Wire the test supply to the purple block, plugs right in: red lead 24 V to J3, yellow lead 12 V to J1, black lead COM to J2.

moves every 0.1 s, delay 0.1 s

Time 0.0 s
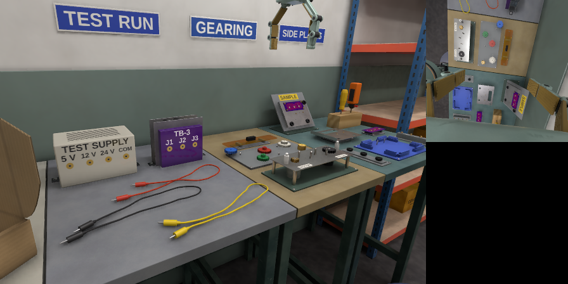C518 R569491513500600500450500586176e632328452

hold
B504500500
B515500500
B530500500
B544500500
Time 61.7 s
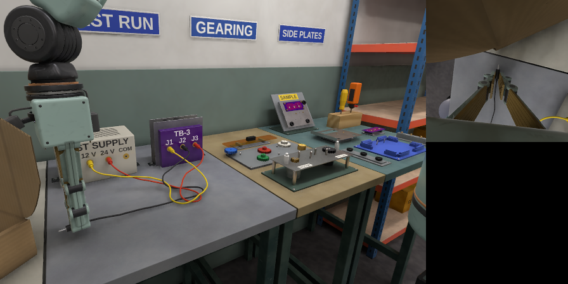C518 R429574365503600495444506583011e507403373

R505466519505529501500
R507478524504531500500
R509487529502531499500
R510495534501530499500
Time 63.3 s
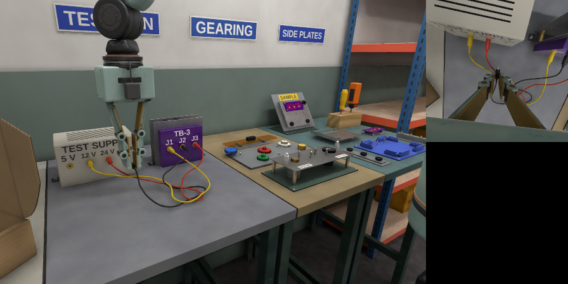C518 R443565412500600499584500554011e517388401

R500503503501502500500
hold
hold
R500500501
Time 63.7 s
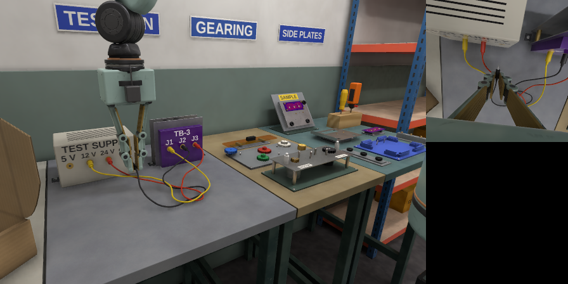C518 R444566414500600500586500550011e516389402

hold
R500500500
hold
hold
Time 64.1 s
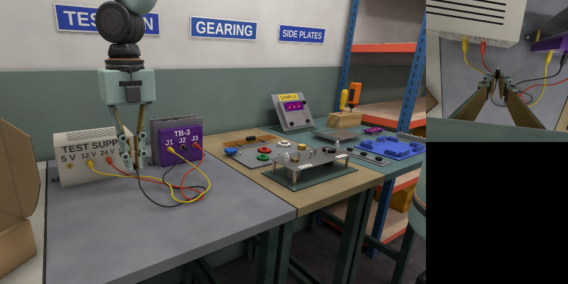C518 R444566414500600500586500550011e516389402

R500500499
hold
hold
hold
R498500504
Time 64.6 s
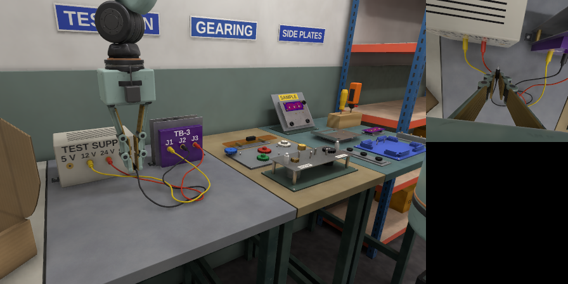C518 R444566414500600501586500550011e516389402

R495500509
R490500515499500500500
R487500519
R488500520
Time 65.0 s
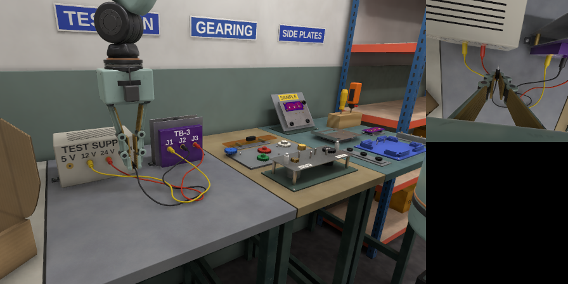C518 R442566417500600500586500550011e516391404

R489500517
R491500514
R494500510
R495500508
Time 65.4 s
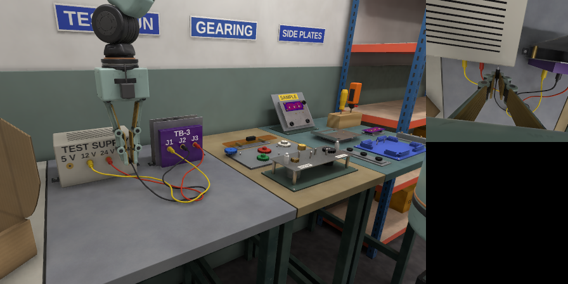C518 R437566424501600499586500550011e515394410

R495499508
R494500510
R492500511
R493500510
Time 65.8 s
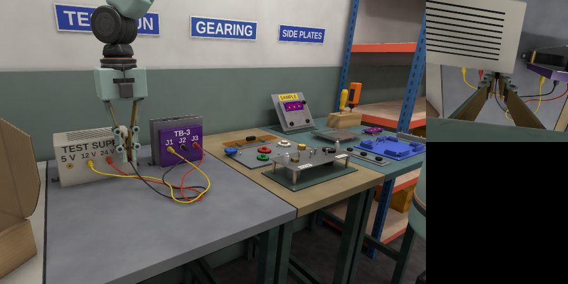C518 R435566428501600499586500550011e514396411

R495500508
R497500503
R500500498
R501500497
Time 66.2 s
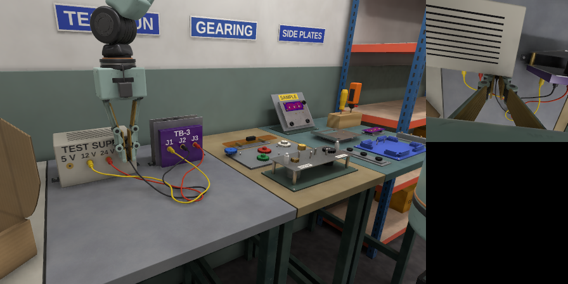C518 R435566429501600499586500550011e514397412

R501499498
R501499499
hold
hold
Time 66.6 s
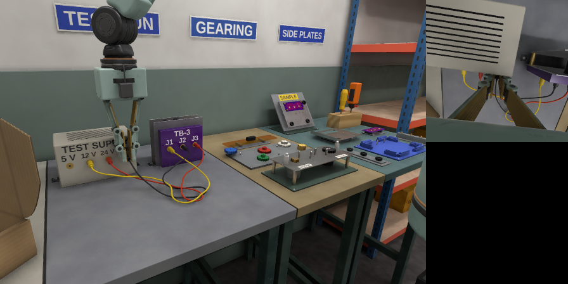C518 R435566429500600500586500550011e514396412

R497499505
R494499510
R496499506
R499500500502500502512
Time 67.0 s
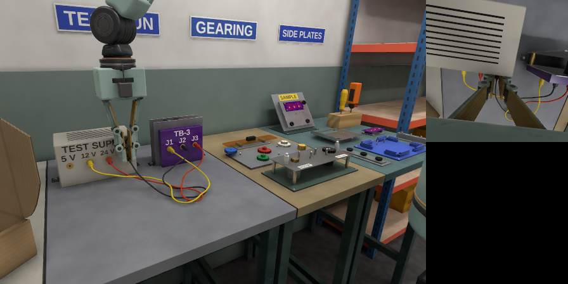C518 R435566429501600499586499551011e514397413

R500499498
hold
hold
hold
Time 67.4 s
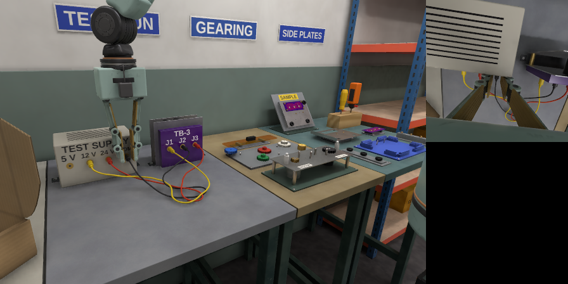C518 R435566430500600500586500550023e514396412

R500494500
R500486499500500500540
R502474496500500500540
R505465492500500500538
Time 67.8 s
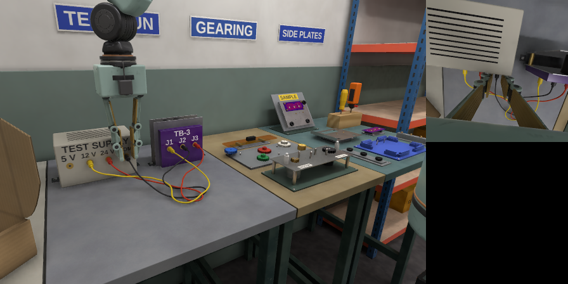C518 R435563429500600500586500550032e515394411

R510460485
R513459480
R514462477
R514465477
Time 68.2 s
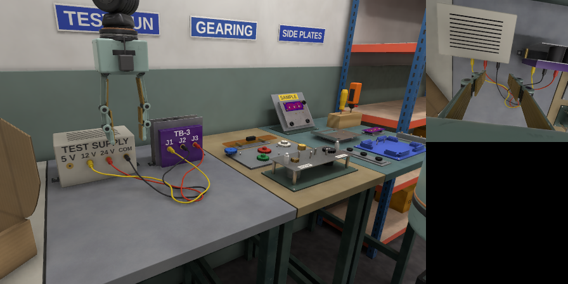C518 R438547423499600500586501550070e522381407

R512473481
R508481487
R505490492
R502495496
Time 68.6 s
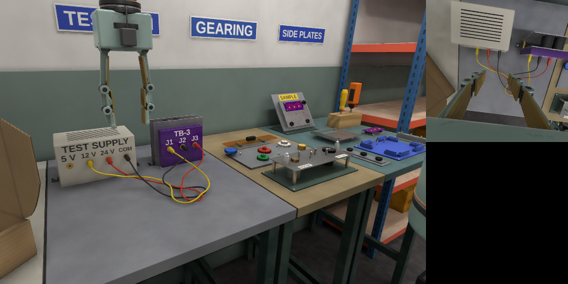C518 R443535415499600501586501550070e529370401

hold
R500499500
hold
hold
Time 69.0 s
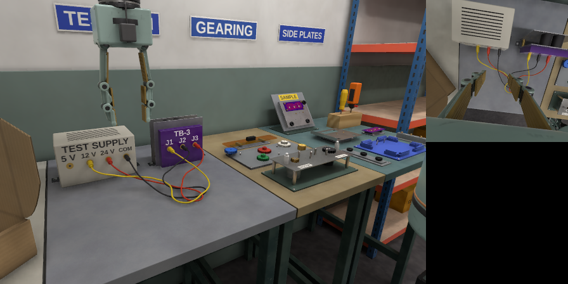C518 R443533414500600500586500550070e530369400

hold
hold
hold
hold
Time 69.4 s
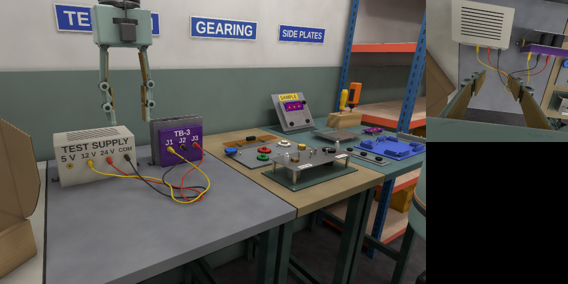C518 R443533414500600500586500550070e530370400

hold
hold
hold
hold
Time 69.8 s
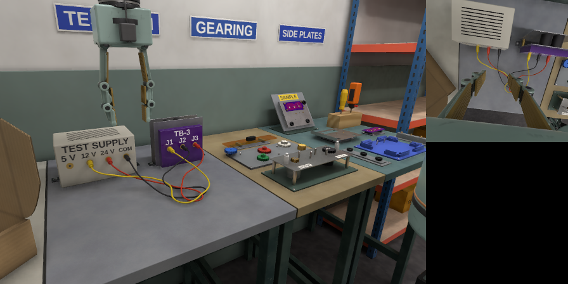C518 R443533414500600500586500550070e530370400

done
